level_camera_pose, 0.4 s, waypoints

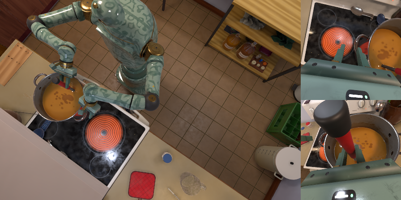R -492 1028 253, -30 60 -75, -93 0 37, 25. L -352 1039 87, -36 82 -44, -78 -1 62, 36. Base. Camera 1338, 0 99 16, 100 -1 0
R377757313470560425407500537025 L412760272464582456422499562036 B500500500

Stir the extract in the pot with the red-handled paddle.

R377757291471559425407501537000 L412760271464582456422499563036
